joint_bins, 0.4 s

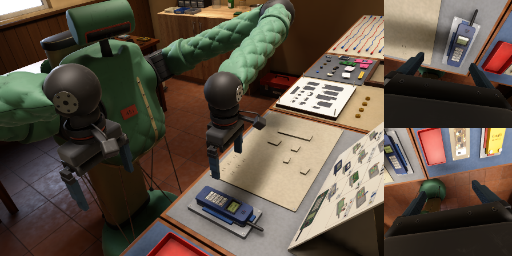R joints -1 117 22 123 -57 91 -142, 528 -438 260, 0 0 -100, 0 -100 0, 110. L joints 114 15 -98 104 -68 83 -94, 637 -147 147, 1 0 -100, 0 -100 0, 110. Torso joints 493. Camera 954 -671 659, -53 65 -54, 81 57 -11

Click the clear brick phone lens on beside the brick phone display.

128 128 128 128 128 128 128 255 129 130 129 130 129 129 128 254 128
